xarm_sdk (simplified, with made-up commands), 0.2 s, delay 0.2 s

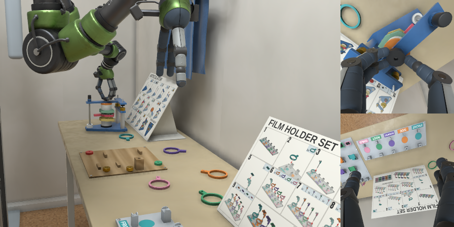R 301 -469 401, 0 1 -100, 14 99 1, 126, tips 0 -75 146, 12 74 147, -12 74 147. L 373 642 161, 1 -3 -100, -62 78 -3, 24, tips 0 20 144, 12 -21 146, -12 -21 146. Base. Camera 47 -1145 481, 34 91 -22, 94 -34 3
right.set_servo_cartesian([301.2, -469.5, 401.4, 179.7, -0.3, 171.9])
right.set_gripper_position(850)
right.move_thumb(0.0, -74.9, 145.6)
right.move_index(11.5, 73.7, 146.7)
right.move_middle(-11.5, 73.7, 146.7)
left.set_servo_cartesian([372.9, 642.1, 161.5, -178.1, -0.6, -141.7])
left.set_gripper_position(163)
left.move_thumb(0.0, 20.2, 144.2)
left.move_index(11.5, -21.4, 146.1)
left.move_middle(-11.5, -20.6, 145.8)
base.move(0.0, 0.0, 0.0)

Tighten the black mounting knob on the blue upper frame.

right.move_thumb(0.0, -74.8, 145.6)
right.move_index(11.5, 73.6, 146.8)
right.move_middle(-11.5, 73.6, 146.8)
left.set_servo_cartesian([374.6, 641.6, 159.7, -179.0, 0.0, -193.3])
left.set_gripper_position(65)
left.move_thumb(0.0, -0.9, 136.0)
left.move_index(11.5, -2.0, 139.2)
left.move_middle(-11.5, -2.8, 139.8)
base.move(-0.1, 0.0, 0.0)
